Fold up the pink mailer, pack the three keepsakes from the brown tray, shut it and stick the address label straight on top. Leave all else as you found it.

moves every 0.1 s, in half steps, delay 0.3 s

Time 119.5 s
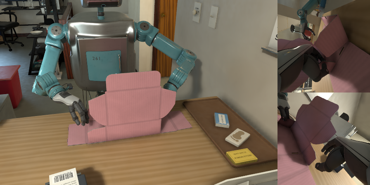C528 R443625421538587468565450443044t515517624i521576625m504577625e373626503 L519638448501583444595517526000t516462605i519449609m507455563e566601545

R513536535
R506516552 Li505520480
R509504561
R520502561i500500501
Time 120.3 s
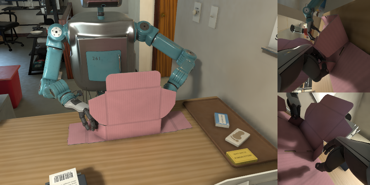C528 R450637432537587467565450443045t515517624i521577625m504577625e375634512 L519638448501583444595516526000t517463605i519449608m507455563e566601545

R567502510500522500500e546502498
R565502499500528500500i501501500e556500498
R559500490500530500500e565496497
R549494484500526500500e557490492 Lt505484493i505520479
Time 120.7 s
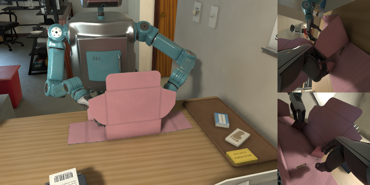C528 R462637438535587465561450438044t515517624i521576626m504577625e382636516 L519638448501583444595516526000t517463605i519449608m507455563e566601545

R512470490500502500500e491478460
R474444501499478502500m500502500e421460432
R449434511499464502500e394452434
R445438520502460501500e400454453
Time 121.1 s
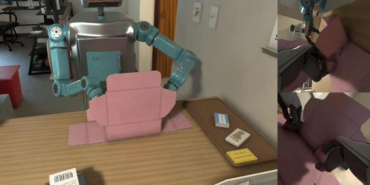C528 R473636436528587459548450428044t515517624i522577626m504576625e394636515 L519638448501583444595517526000t517463605i519449608m507455563e566601545

R442456540502462501500m500499500e404464476
R437476559503464503500m500499500
R433490575505466504500
R437498577505468504500
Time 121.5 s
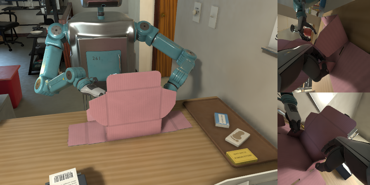C528 R463623440537587466564450442045t515517624i522577626m504578625e377627503 L519638448501583444595517526000t517463605i519449608m507455563e566601545

R459500551503480503500
R484500520
hold
hold
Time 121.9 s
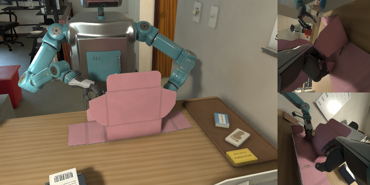C528 R450621455540588477577453456045t515517624i522577626m504577625e357622505 L519638448501583444595517526000t517463605i519449608m507455563e566601545

R498500499500498500500 Lt506484494
hold
R492510516500496500500
R478528547501490503500
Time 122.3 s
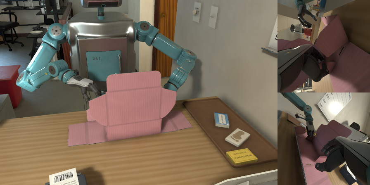C528 R450621456541589478578454457045t515517624i522577626m504577625e354621506 L519638448501583444595517526000t517463605i519449608m507455563e566601545

R476546553501488503500
R487558527502492501500
R503554497503492499500
R511536472500492500500
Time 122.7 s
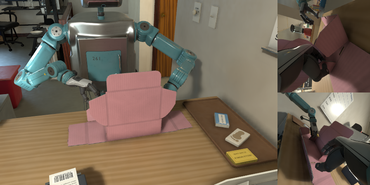C528 R447624462541589480580454461045t515517624i522577626m504577625e350621509 L519638448501583444595517526000t517463606i519449608m507455563e566601545

R517510455500490500500
R520486448500488500500
R528474449500484500500
R540472457500482500500t499500500
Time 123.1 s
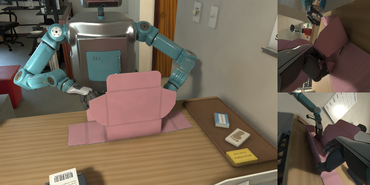C528 R447634461542589483582455466045t516517624i522577626m504577625e347622512 L519638448501583444595516526000t517463606i519449608m507455563e566601545

R552474475500480500500
R557480496500478500500t499502500 L499510502
R556488515500476500500
R554496531500476500500t501503500
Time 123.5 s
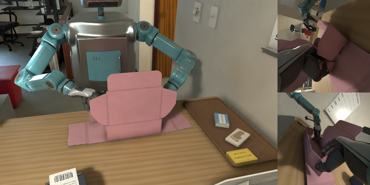C528 R454629451544589488586455476047t515515624i522577626m504577625e355618502 L519638448501583444595516526000t517463606i520449608m507455563e566601545

R549504540500478500500
R541512545500480500500t502503500
R532518546500484500500t502503500
R521524546500486500500
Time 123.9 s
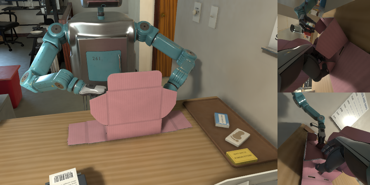C528 R466626456545589496589455492046t514515624i522577626m504577625e365616495 L519638448501583444595516526000t517463606i520450608m507455563e566601545

R510502523501490498500t502503500
R499456487
R490424460500500500500
R487418450497500503500t501500500
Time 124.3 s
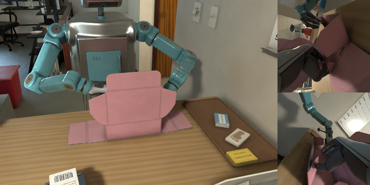C528 R472630466545589501589455502044t514517624i522577626m504577625e370619496 L519638448501583444595516526000t517463606i520450608m507455563e566601545

R488440453491498507500t500499500
R490472458482496513500t499498500
R490498460477494517500
R491512462471494519500
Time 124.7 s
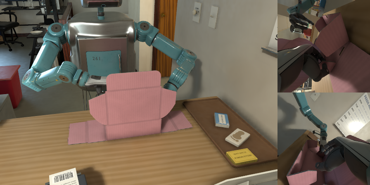C528 R470615458544590500590456504043t516519624i522577626m504577625e371612490 L519638448501583444595516526000t517463606i520450608m507455563e566601545

R490516464471492521500
R490516464471492521500
R490516464471494519500
R490518464471494519500
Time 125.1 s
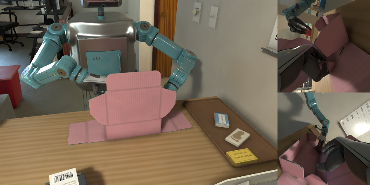C528 R467615449533593485594469515045t515517624i522577626m504577625e374605485 L519638448501583444595516526000t517463606i520450608m507455563e566601545

R490518464471492521500
R491518462471492521500
R492514471477494515500
R497508486488498508500 Li506520478
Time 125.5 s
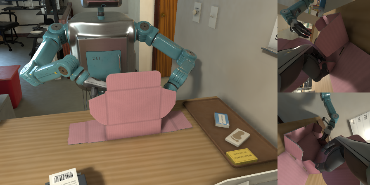C528 R464619441521592467596487525045t515517624i522577626m504577625e375601483 L519638448501583444595516526000t517463606i520450608m507455563e566601545

hold
hold
R500500500
R501512498t500505500i499494500m500495500
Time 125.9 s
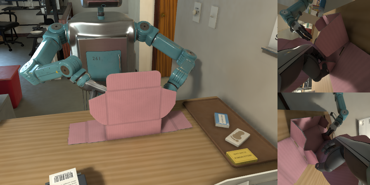C528 R463621435513588455596500529045t515517624i522577626m504577625e376598482 L519638448501583445595516526000t517463606i519450608m507455563e566601545

R503530493500502500500
R504544489500504500500t500505500i500494500
R504546489500504500500t500504500i500493500m500495500
R504548489501504498500t500504500i500494500
R504548489500504500500t500504500i500493499m500495500
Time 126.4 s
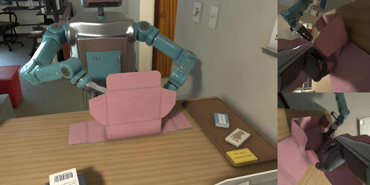C528 R463623435513588455596500528038t515520624i521573626m504573625e377599482 L519638448501583445595516526000t517463606i519450608m507455563e566601545

R504548489500504500500t500504500i500493499m500495500
R504546489500504500500t500504500i500494500m500495500
R501538492500504500500t500504500i500501500m500495500
R500520496t500505500i500502500m500495500
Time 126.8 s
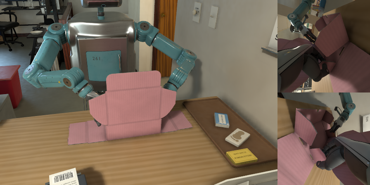C528 R464633432512588455597500526027t515524624i521566626m504568625e378604484 L519639448501583445595516526000t517463606i519450608m507455563e566601545

Rt500505500m500495500
Rt500505500m500495500
Rt500505500m500499500
Rt500505500m500501500
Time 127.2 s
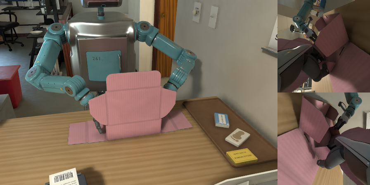C528 R464641431511588455597500523019t515529624i521563625m504562625e379606485 L519639448501583445595516526000t517463606i519450608m507455563e566601545

Rt500505500
Rt500505500
Rt500505500
Rt500505500
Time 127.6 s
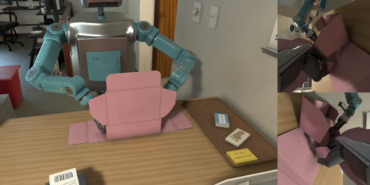C528 R464641431511588455597500523012t516535625i521564625m504560626e379606485 L519639448501583445595516526000t517463606i519450608m507455563e566601545

R500502500494500500500t500503499i500497499m500497499
R502502501484502498500t501514494i500489497m500493497
R501504503477502498500t503525487i499481493m501489495
R499504502475502497500t504531482i499478490m501487494
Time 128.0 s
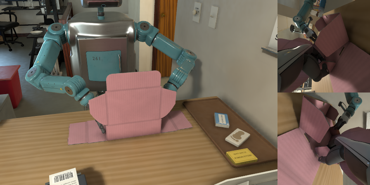C528 R464641431511588455597500523007t516541625i521564625m504561626e379606485 L519639448501583445595516526000t517463606i519450608m507455563e566601545

R499504504475504499500t504529483i499479491
R499504504475504499500t503528484
R501504503481502499500i495481492
Rt501530482i492483492m500490495
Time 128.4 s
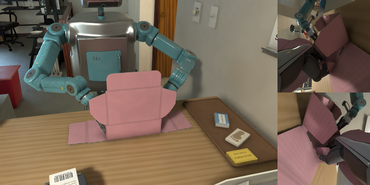C528 R464641431512581442598502522000t516547622i522559624m505558625e376610488 L519639448501583445595516526000t517463606i519450608m507455563e566601545

R500506500497500501500
hold
hold
L502506501t503492497i503512490
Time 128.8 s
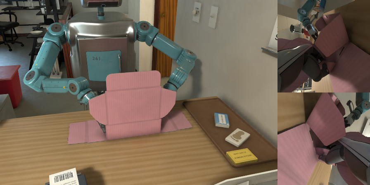C528 R464641431511572432598504519000t518545623i525557624m505557624e374612490 L519639448501583445595516526000t517463606i519450608m507455563e566601545

L502502501t500500499i500501500
L500500500t500501500i500499500
L500496504t500502500i500498500
L497492518496500499500t500503501i499497500
L496488533494502498500t500503501i499497500
L494488545494502500500t500508500i499488500m500501504
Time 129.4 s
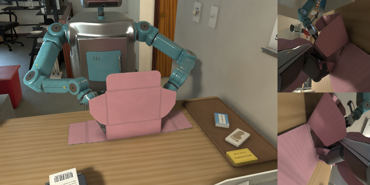C528 R464641431511572431598504520000t517546623i522558624m505557625e373613490 L519638448501584445595516526000t517464606i519449608m507455563e566601545

L493488553494502500500t499513500i498484500
L493488557492502499500t499512499i498485499m500501508
L493488557492504499500t500507500i499491500m500501507
L492488555494504498500t500501500m500500506
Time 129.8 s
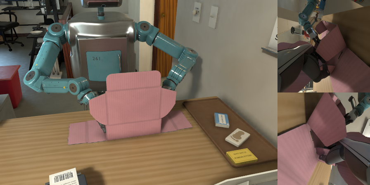C528 R464641431511572432598504520000t517546623i522558624m505557625e373613490 L518636454501582442596516525003t517468607i519444608m507455563e569600551

L491490552494504498500t500499500
L494494534m500500503
Lt500499500m500500502
hold
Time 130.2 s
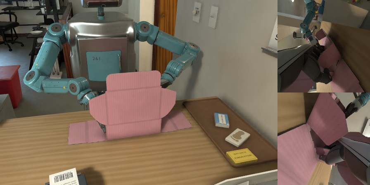C528 R464641431511572432598504520000t517546623i522558624m505557625e373613490 L516633466501578438596516522021t517479607i517429608m506457572e574595562

hold
hold
hold
L500498500
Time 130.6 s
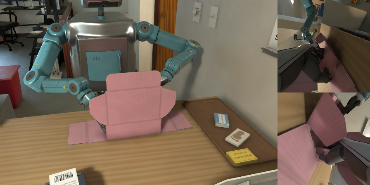C528 R464641431511572432598504520000t517546623i522558624m505557625e374613490 L516632471501577436597516521020t517478607i517429608m506457575e576593565

L499498502
hold
hold
hold
Lt501495500i501505500
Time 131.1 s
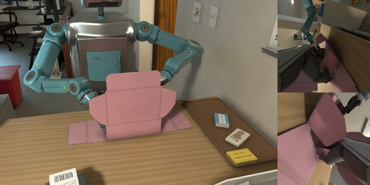C528 R464641431511572432598504520000t517546623i522558624m505557625e374613490 L515632471501577436597516521020t517478607i517429608m506456575e576592565

hold
Li500505500
Lt500498500i500505500
Li500505500
Lt500498500i501505500
Lt501497500i501505500
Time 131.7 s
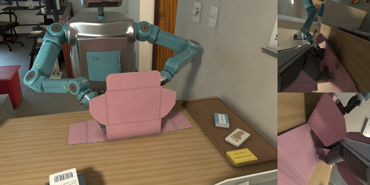C528 R464641431511572432598504520000t517546623i522558624m505557625e374613490 L515632471501577436597516521013t517474607i518433608m506456575e576592565

Lt501496500i501505500
Lt500496500i500505500
Lt500496500i500505500
Lt500496500i501505500
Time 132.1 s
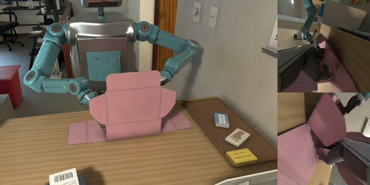C528 R464641431511572432598504520000t517546623i522558624m505557625e374613490 L515632471501577436597516521008t517471607i518439608m507456575e576592565

Lt500496500i501505500
Lt500496499
Lt500497497i500503497m500500499
Lt501490493i502508493m500500497
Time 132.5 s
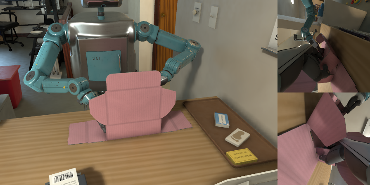C528 R464641431511572432598504520000t517546623i522558624m505557625e374613490 L515632471501577436597516521001t518467607i519445608m507456575e576592565

Lt502483489i503514489
L499502497t502482488i503514490m500500497
L498504495502500501500t502480488i503516490m500500497
Rt502529483i497481491m500488494 L500508489506500502500t502479487m500500497
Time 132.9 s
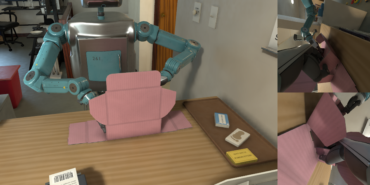C528 R464641431511572432598504520000t517546623i522558624m505557625e374613490 L516632471501577437597516521000t518465606i519449606m506456574e576592565

L502512484509500504500m500500497
L503516480512500502500i503516488m500500497
Ri504482493 L503518475514500503500m500500497
L503520475516502504500
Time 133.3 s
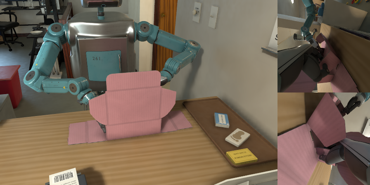C528 R464641431511572432598504520000t517546622i521558624m504557625e374613490 L515632470501578438596516521000t518464606i520450607m506455571e575593564

L503524475518502505500m500500497
R500506500494500498500 L502526477518500505500
R499512502484502496500i499481491 L502526477516500502500t502481487m500500497
R499516504476502495500 L501522485512502502500
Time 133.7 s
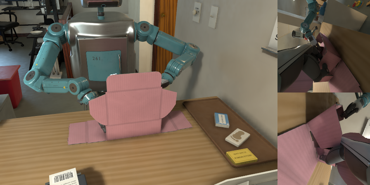C528 R464641431511572432598504520000t516546622i520558624m503557625e374612490 L516634465499584445596517523000t518464606i520450607m507455567e573596558

R499522504474502496500 L500516494
R499522504481502499500 L500510500502500501500
R499522504491502501500
hold
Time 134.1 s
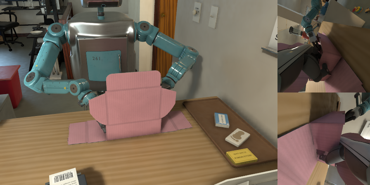C528 R464641431512564425598503519000t517546623i523558624m504557625e372616493 L516637461497589454596516524000t518463606i520450607m507454564e570599551

hold
L502504501t502485491i503513490m500500499
L502502501t501495497i501505497
L500498500t500501500i500500501m500500501
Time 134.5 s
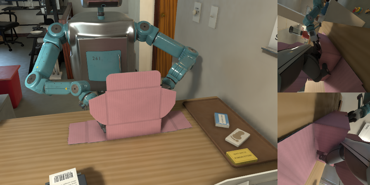C528 R464641431512559420598503517000t517546623i523557624m504557625e372618495 L516637461496589455596516525000t518463606i520450607m507454564e570599551

L500486500t500502500i500499500m500500501
L504458500502500501500t500502500i500498500
L511432498503498503500t500502500i500497500
L531430497513492511500t500505500i499492500m500501501e511466498
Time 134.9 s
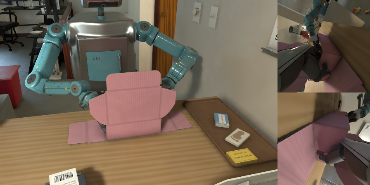C528 R465641431512559420598503517000t517546623i523557624m504557625e372618495 L516637461496589455596516525000t518464606i520449608m507454564e570599551

L555440495522486521500t499510500i498486500m500501505
L573450494527482525500t498513501i497483500m500500506
L579458494530480528500t497516503i497482500m500500506
L579458494530480528500t499510501m500501505
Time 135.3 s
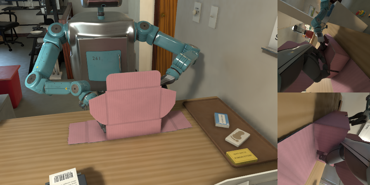C528 R465641431512559420598503517000t517546623i523557624m504557625e372618495 L521624461493592461593520530004t518468606i519443608m507455564e571594550

L575462494529480526500t499504499m500501504
L546476496518488515500
L516492497507496505500t500499499
Lm500500501
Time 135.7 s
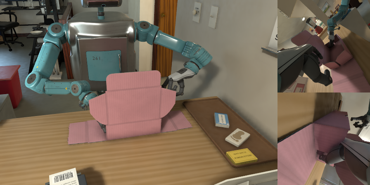C528 R465641431512559420598503517000t517546623i523557624m504557625e372618495 L537614461478595478583530548029t516484608i516424608m507456572e572590549

hold
L501502498500500500500
L501502498
Lt501500501i500499502m500500501
Lt502504508i500493510m499499512
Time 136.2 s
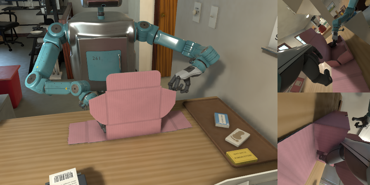C528 R465641431512559420598503517000t517546623i523557624m504557625e372618495 L541612461474595483579531552029t516483607i516423608m506456574e572589548

Lt503513515i502483516m498491532
Lt498523515i503479514m498463547
Lt498523509i504483507m498441538
Lt498515502i504492501m500447518
Li503495499m500472503
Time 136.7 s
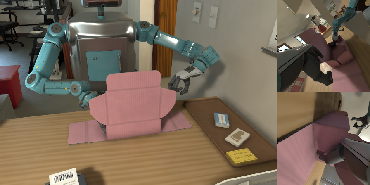C528 R465641431512559420598503517000t517546623i523557624m504557625e372618495 L541612461474595483579531552045t518491618i516410622m505453597e572589548

Lt499503499m500489499
hold
hold
Lt500501500
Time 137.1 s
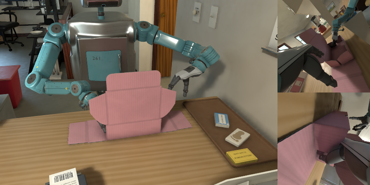C528 R465641431512559420598503517000t517546623i523557624m504557625e372618495 L541612461474595483579531552096t516510623i521398625m504397626e572589548

hold
L501502498t500492502i500503501m500503500
R497518501 L509510499499500504500t500488502i500508501m500508500
R497516501 L515518499495500507500t500488501i500511501m500512500
R497512501 L519520501495500509500t500489500i500512500m500512500
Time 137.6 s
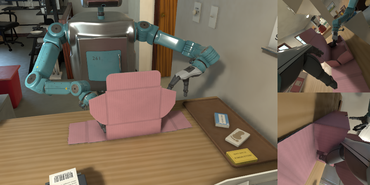C528 R465641431512559420598503517000t517546623i523557624m504557625e372618495 L541612461474595483579531552096t515512623i521394624m504394625e572589548

R497510501 L518520503494500511500t500491500i500511500m500512500
R497510501495500496500 L518520503494500511500t500490500i500511500m500512500
R497510501497500492500 L519522501495498509500t500488500i500512500m500512500
R496510500497500490500 L519520501495500509500t500489500i500511500m500512500
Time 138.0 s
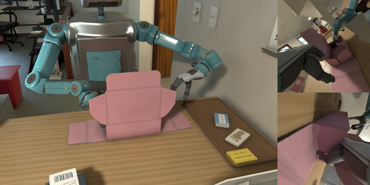C528 R464641431512559420598503517000t517546623i523557624m504557625e372618495 L543616461469593480578537551075t515497625i521408625m504407625e572590549

R496510500497500490500 L518520503493500508500t500490500i500511500m500512500
R496510500497500490500 L518520503493500508500t500492500i500505500m500505500
R496510500497500490500 L518522503495500509500t500498500i500505500m500504500
R494510498495500490500 L516520502495500509500i500501500m500501500e497508501
